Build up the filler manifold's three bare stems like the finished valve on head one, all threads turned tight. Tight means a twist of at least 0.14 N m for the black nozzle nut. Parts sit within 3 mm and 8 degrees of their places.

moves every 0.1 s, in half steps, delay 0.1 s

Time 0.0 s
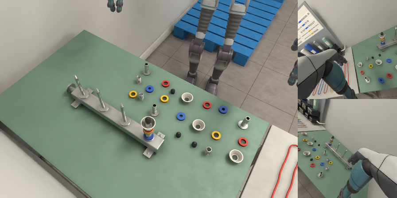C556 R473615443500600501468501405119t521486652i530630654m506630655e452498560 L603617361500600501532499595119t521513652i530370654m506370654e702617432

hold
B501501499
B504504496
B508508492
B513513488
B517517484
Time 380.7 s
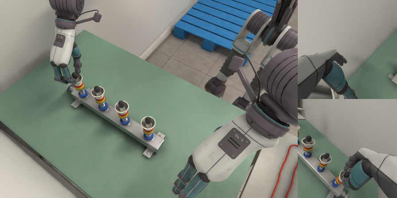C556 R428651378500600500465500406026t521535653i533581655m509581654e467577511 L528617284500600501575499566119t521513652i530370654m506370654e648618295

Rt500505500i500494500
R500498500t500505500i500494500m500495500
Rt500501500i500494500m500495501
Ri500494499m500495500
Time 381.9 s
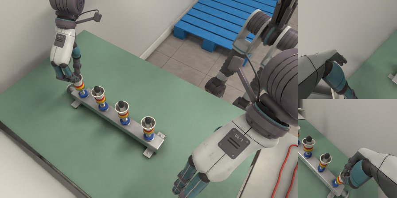C556 R428651378500600500465500406008t521541653i534569655m509570654e467577511 L528617284500600501575499566119t521513652i530370654m506370654e648618295

hold
R500500500500526500500e503514503
R500500500500554500500
R498498499500564500500t503521494i498489496m499491496
R498498499500566500500t505523493i498489496m499488495
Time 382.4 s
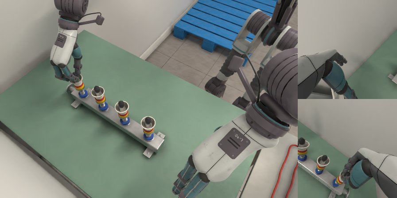C556 R428651378500600500448500415008t520541653i534569654m509571654e468579511 L528617284500600501575499566119t521513652i530370654m506370654e648617296

R498498499501568502500t506522493
R498498499501568502500t507519494i497491497m500490495
R498498499500568500500t509521493i497490496m500489494
R498500501500568500500t511523492i497489495m499487493e491510445
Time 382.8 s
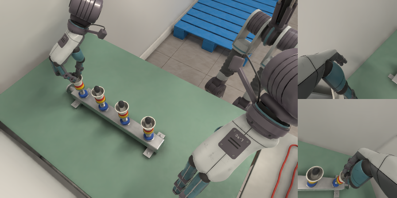C556 R428651378500600500413500450006t515543652i535567654m509571655e467582506 L528617284500600501575499566119t521513652i530370654m506370654e648617296

R498500501502568501500t512526491i496488495m498486493
R498498501502566501500t514526491
R498498501502544501500
Rt514526491m500485493
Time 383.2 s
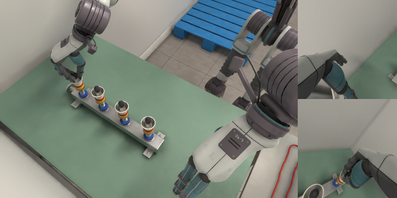C556 R428651378501600499400501491005t514543652i534566654m508571654e466586495 L528618284500600501575499566119t521513652i530370654m506370654e648618295

R496498505502504501500
Rt515526491
Rt512521493i498492496m499488494
Rt505508498i499496499m499495498
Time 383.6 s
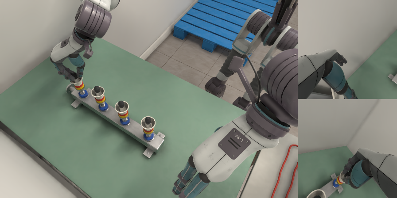C556 R428651378500600500400500504006t515543653i534566654m509571655e466586492 L528617284500600501575499566119t521513652i530370654m506370654e648618295

Rt499500500i499500500m499500500
Ri499501500m500501500
Rt501500500
Rt501500499i500500499m500501499
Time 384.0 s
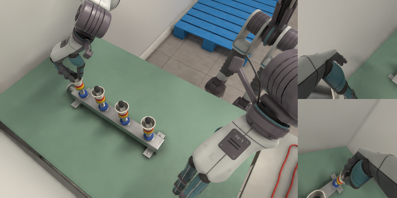C556 R428651378500600500400500505008t514541653i534567654m508572655e466586492 L528618283500600501575499566119t521513652i530370654m506370654e648618295

Rt501499499i500501499m500503500
Rt502496499i500508500m500506500
Rt505492500i500515500m501509500
Rt506491501i500515500m501509500
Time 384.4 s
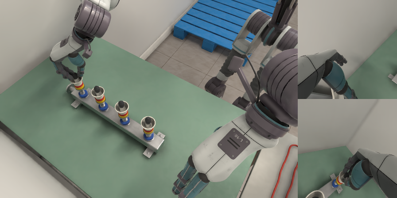C556 R428651378500600500400500505015t515538652i534571654m508575654e466586492 L528618284500600501575499566119t521513652i530370654m506370654e648618295

Rt504496501i500508500
hold
Rt501502500i500499501
hold
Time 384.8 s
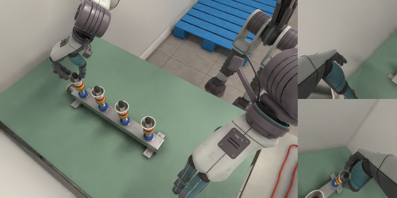C556 R428651378500600500400500505033t521531653i534585654m509584655e466586492 L528618284500600501575499566119t521513652i530370654m506370654e648618295

R500498500
R502486501
R506468502t500499500i500501500m500501500e497480503
R512448508500490500500t500495500i500505500m500505500
R521436514500480500500t500492500i500508500m500508500
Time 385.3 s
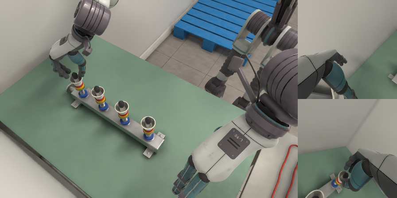C556 R428649378500600500400500505031t521532653i534584655m509584655e465584493 L528618284500600501575499566119t521513652i530370654m506370654e648618295

R529436521501472498500t500489500i500510500m500510500
R533442524501468498500t500489500i500511500m500511500
R536450525500466500500t500488500i500511500m500511500
R538456526500466500500t500489500i500510500m500510500e510472559
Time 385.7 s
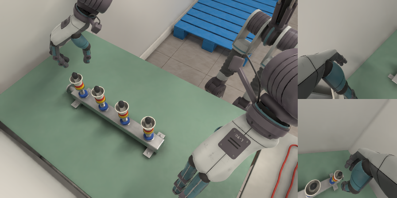C556 R433636382500600500401500489050t521523653i534593655m509594655e466578502 L528617284500600501575499566119t521513652i530370654m506370654e648618295

R540462526501466498500t500493500
R543462529501466498500
R549462533501466498500
R551462534501468498500
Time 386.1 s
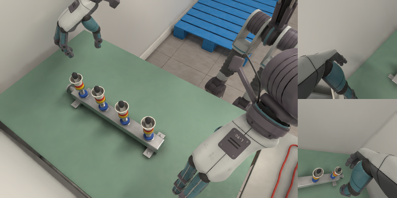C556 R443626388499600501408500461073t521511653i534605655m509605655e468574515 L528618284500600501575499566119t521513652i530370654m506370654e648617296

R543470529501478498500
R533480522
R518490511
hold
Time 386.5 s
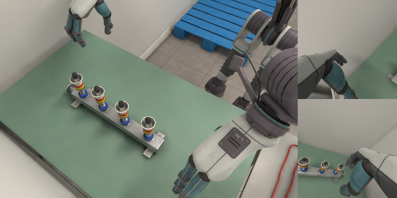C556 R452619395499600501415500447074t521511653i534605655m509605655e471571524 L528617284500600501575499566119t521513652i530370654m506370654e648617296

R500500500
hold
hold
R500500500
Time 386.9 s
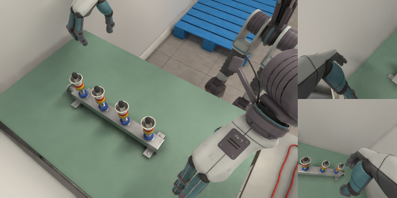C556 R453619395500600501415501447074t521511653i534605655m509605655e471571525 L528618284500600501575499566119t521513652i530370654m506370654e648617296

hold
hold
hold
hold
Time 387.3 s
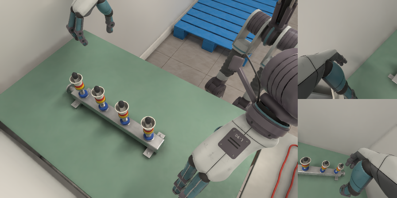C556 R453619395500600501415501447074t521511653i534605655m509605655e471571525 L528617284500600501575499566119t521513652i530370654m506370654e648617296

hold
hold
hold
hold
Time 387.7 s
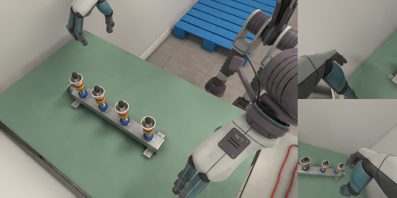C556 R453619395500600501415501447074t521511653i534605655m509605655e471571525 L528617284500600501575499566119t521513652i530370654m506370654e648617296

done
